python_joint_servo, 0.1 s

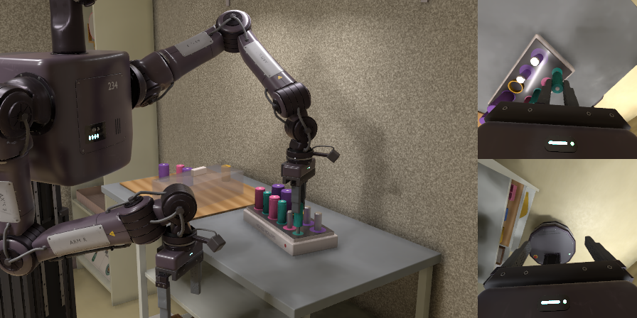R joints -8 -7 -15 118 -22 -113 34, 377 -93 39, 0 0 -100, 0 -100 0, 110. L joints -49 135 25 102 -52 20 135, 478 336 120, 0 0 -100, -5 -100 0, 22. Torso joints 730. Base. Camera 917 -984 605, -40 88 -25, 91 42 0
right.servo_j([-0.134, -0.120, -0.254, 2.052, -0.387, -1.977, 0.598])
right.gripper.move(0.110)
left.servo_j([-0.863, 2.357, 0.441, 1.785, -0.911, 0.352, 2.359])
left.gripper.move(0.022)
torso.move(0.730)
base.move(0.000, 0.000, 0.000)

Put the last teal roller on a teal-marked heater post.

left.servo_j([-0.909, 2.361, 0.443, 1.773, -0.879, 0.327, 2.364])
left.gripper.move(0.013)
